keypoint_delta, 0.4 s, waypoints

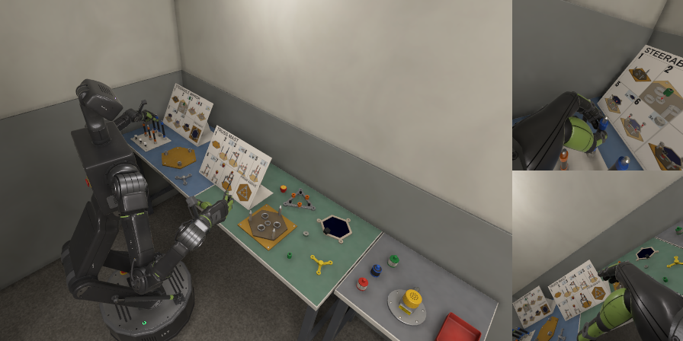R -128 763 785, -33 31 89, 94 0 35, 96, tips 15 -12 123, 21 106 124, 4 106 125, -13 107 122, -28 104 102. L -615 1005 1755, 63 66 40, 53 1 -85, 9, tips 16 -34 124, 23 -59 125, 7 -57 126, -10 -40 62, -21 -40 56. Base. Camera 1141, 3 63 78, 100 -4 0

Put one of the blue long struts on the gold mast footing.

R500500500500500500500500500t500500500i500500500r500500500 L501458498495500508505500493t501491497i499503499m500505498r500499496l500499496 B500500500
